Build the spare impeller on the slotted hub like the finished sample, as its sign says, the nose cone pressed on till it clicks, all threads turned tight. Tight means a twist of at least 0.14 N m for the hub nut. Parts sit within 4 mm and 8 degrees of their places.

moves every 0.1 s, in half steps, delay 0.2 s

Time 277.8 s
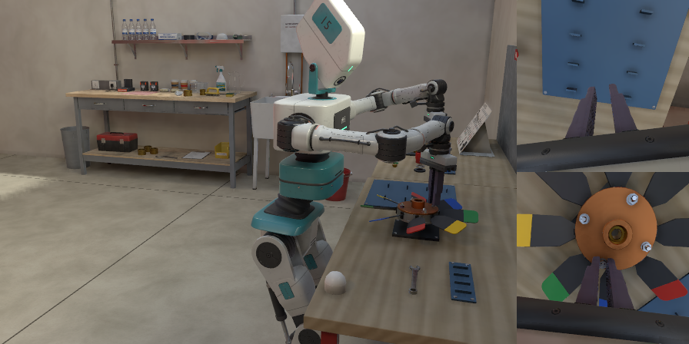C515 R647635660499600500467500594012e593573608 L674614752501600500503500600022e629567810

R500500500
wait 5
R500500498500548500500
R500500498498598500500
R500502498498614500500
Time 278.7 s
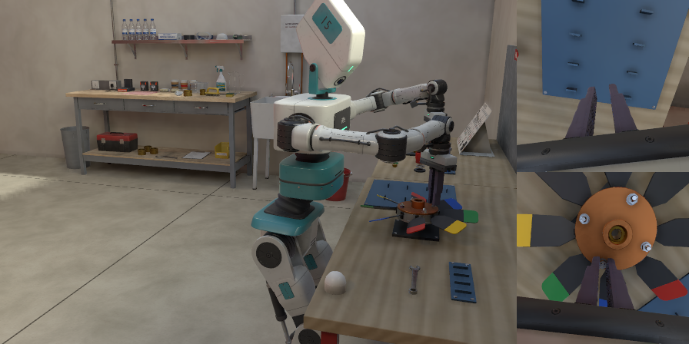C515 R647635660499600500471500596012e593573608 L674614752501600500503500600022e629567810

R500502500498616500500
R500502500498616500500
R500502500498616500500
R500502498498616500500
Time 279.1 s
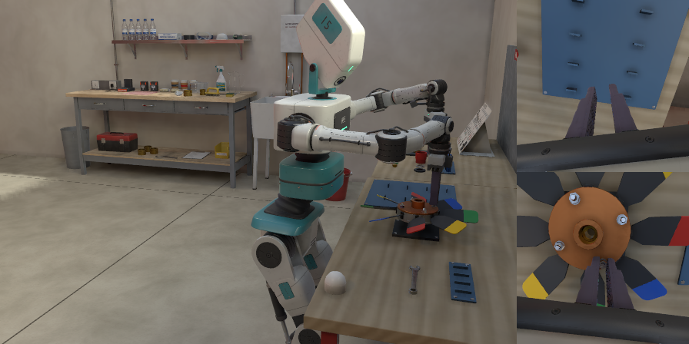C515 R647635660500600500554500584012e593573608 L674614752501600500503500600022e629567810

R500502498498616500500
R500502498498616500500
R500502498498618500500
R500502498498618500500
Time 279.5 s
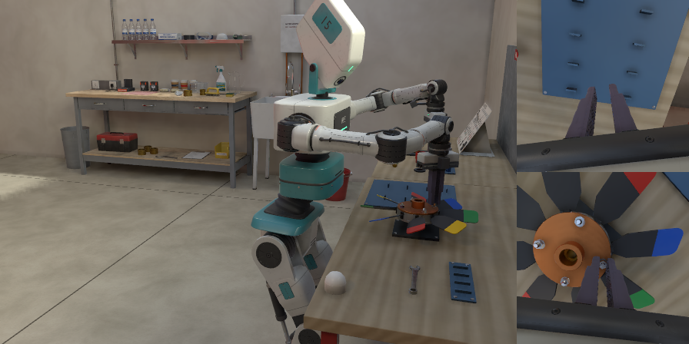C515 R647635661500600500599500512012e593574608 L674614752501600500503500600022e629567810

R500502498498616502500
R500502498500616502500
R498502498498616500500e500514502
R498502498498616500500
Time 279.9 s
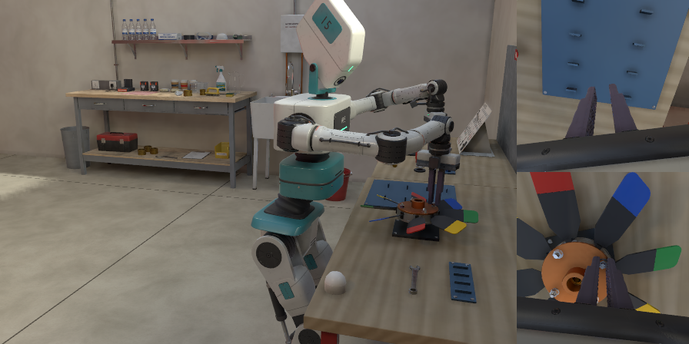C515 R647635661500600500572500431012e594574608 L674614752501600500503500600022e629567810

R498502498498616500500
R498502500498616500500
R498502500498616502500
R498502500500616502500
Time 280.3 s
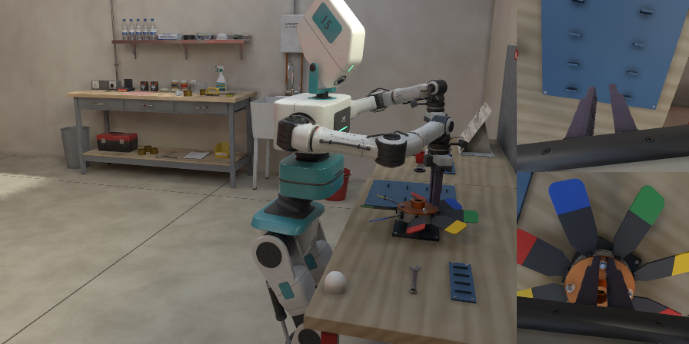C515 R647635660500600500492500400012e593576609 L674614752501600500503500600022e629567810

R498502500500618500500
R498502500498618500500
R498502500498616502500
R498502500500616502500
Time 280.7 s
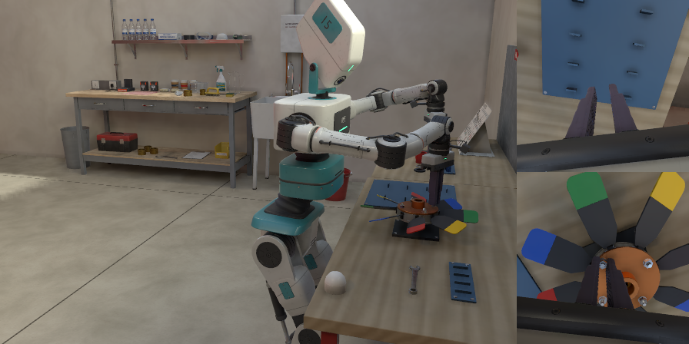C515 R647635660500600500418500443012e593578609 L674614752501600500503500600022e629567810

R498502500500608500510
R500502500498566502507
R500502500500524502500
hold
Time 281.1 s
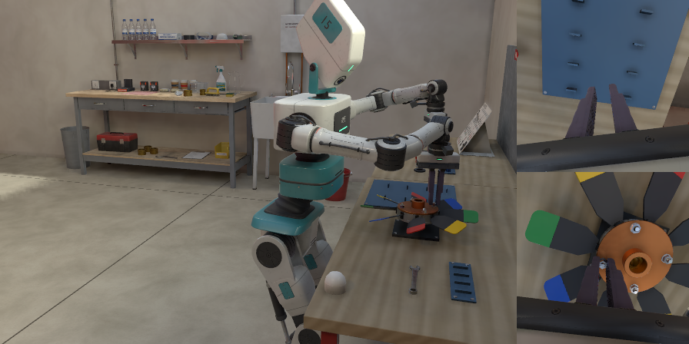C515 R647635660500600500402500520012e593579609 L674614752501600500503500600022e629567810

hold
hold
R500498502500490500500
R500498502500450500500
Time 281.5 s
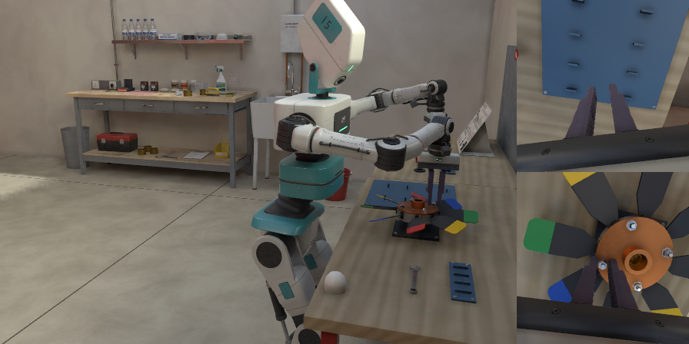C515 R647635660500600500403500525019e593579609 L674614752501600500503500600022e629567810

R500500500500408500500
R500500500500390500500
R500500500502386500500
R500498500502384500500
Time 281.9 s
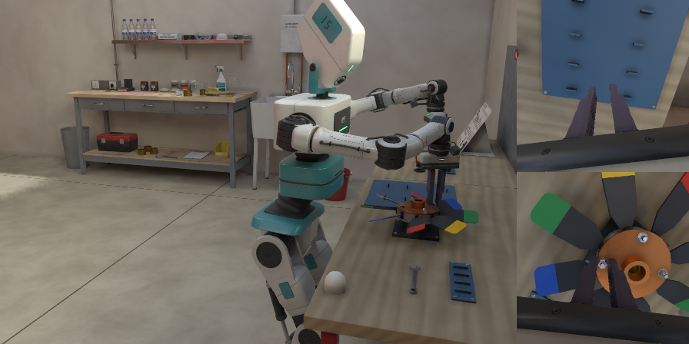C515 R647635660499600500402499478019e593578609 L674614752501600500503500600022e629567810

R500498500502386500500
R500500500502386500500
R500502500500384500500
R500500500500384498500
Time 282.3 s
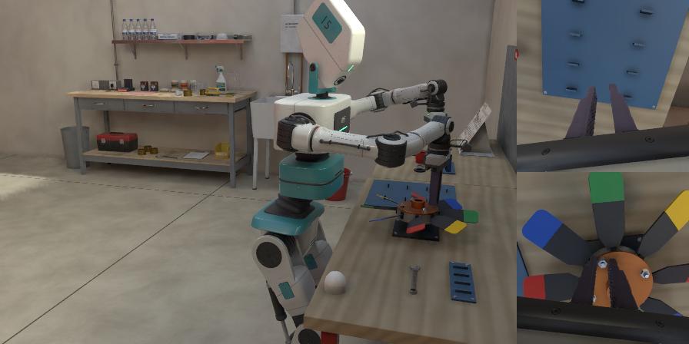C515 R647635660499600500454500411019e593576609 L674614752501600500503500600022e629567810

R500498500502386500500
R500500498502386500500
R500500500502384500500
R500500500500384500500
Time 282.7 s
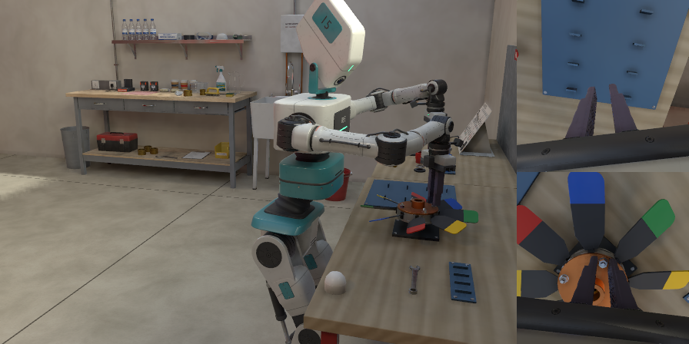C515 R647635660499600500538500408019e593575609 L674614752501600500503500600022e629567810

R500500500500386500500
R500500502502386500500
R500500500502384500500
R500500500500384500500
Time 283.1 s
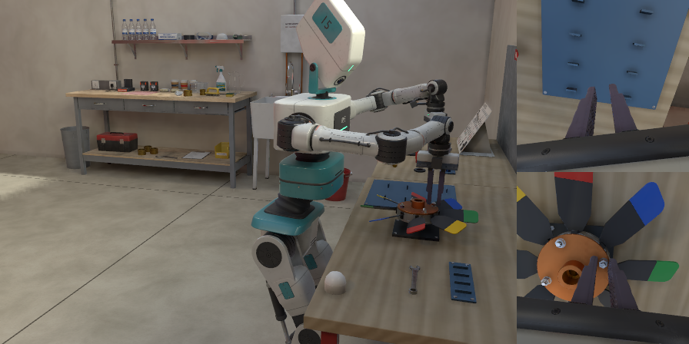C515 R647635660500600500595500470019e593574608 L674614752501600500503500600022e629567810

R500500500500386500500
R500500500500386500500
R500500498500386500500
R500500500502384500500
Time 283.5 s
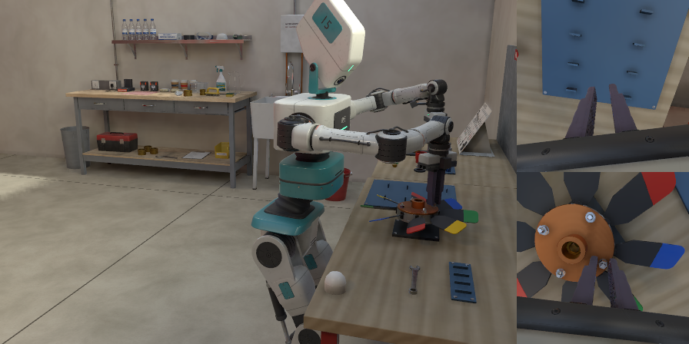C515 R647635660500600500584500554019e593573608 L674614752501600500503500600022e629567810

R500500500502384500500
R500500500500386500500
R500500500500394500481
R500500502500432500500
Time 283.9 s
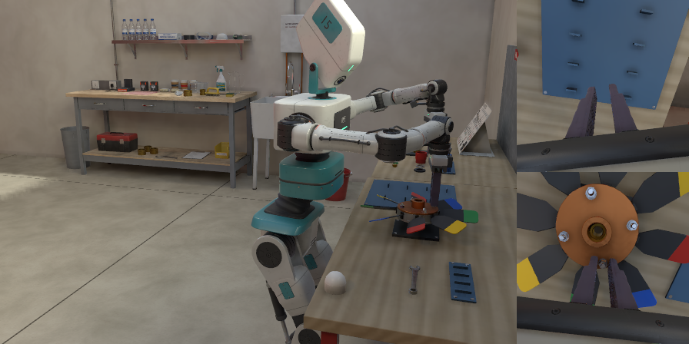C515 R647635660500600500513500599019e593573608 L674614752501600500503500600022e629567810

hold
hold
R500500500
hold
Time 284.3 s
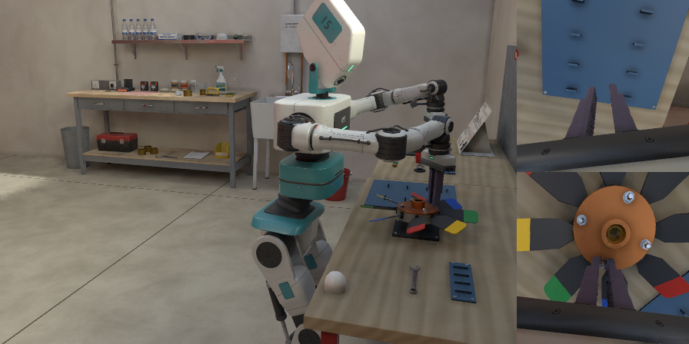C515 R647635660500600500472500596012e593572608 L674614752501600500503500600022e629567810

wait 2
R500500500500548500500
R500500500500596500500
R500500500500614500500
R500500500498614500500e500510502
R500500500498614502500
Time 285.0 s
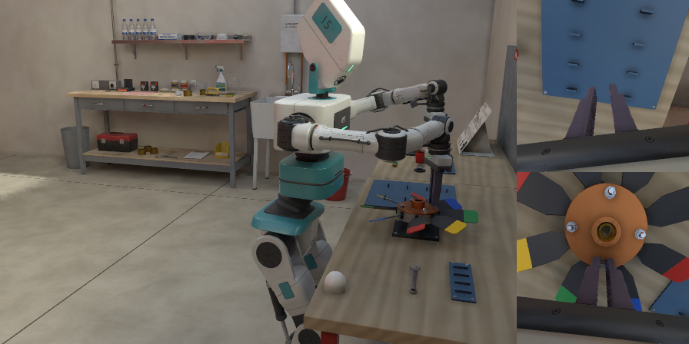C515 R647635660500600500508500600012e593572608 L674614752501600500503500600022e629567810

R500500500500616500500
R500500498500616500500
R500500498498614500500
R500500498498614500500
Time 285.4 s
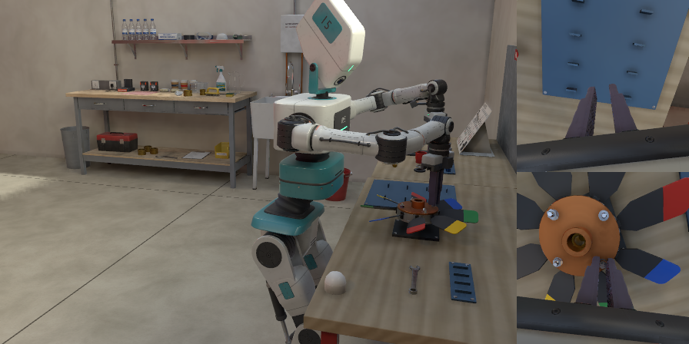C515 R647635661500600500581500558012e593574608 L674614752501600500503500600022e629567810

R500500498500616500500
R500500498500616500500
R500500498498616502500
R500500498498614502500
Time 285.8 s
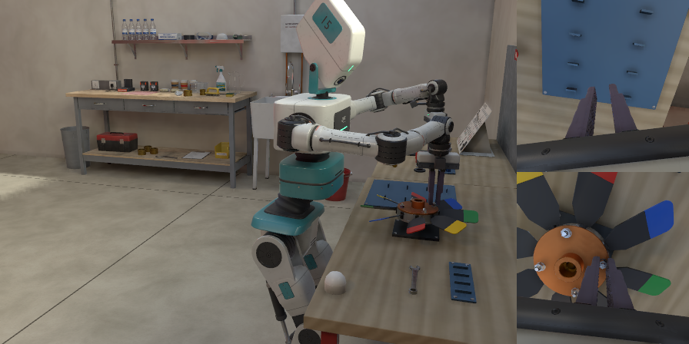C515 R647635661500600500597500475012e593575608 L674614752501600500503500600022e629567810

R498500498498614500500
R498500498498616500500
R498500498498616500500
R498500500498614500500
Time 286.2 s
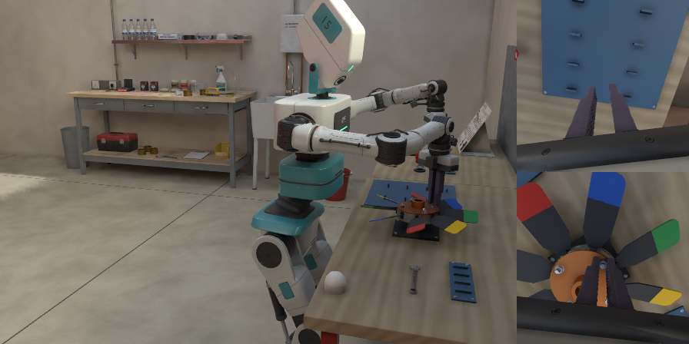C515 R647635660500600500543500410012e593575608 L674614752501600500503500600022e629567810

R498500500498614502500
R498500500498616502500
R498500500498616500500
R498500500498614500500e500510502
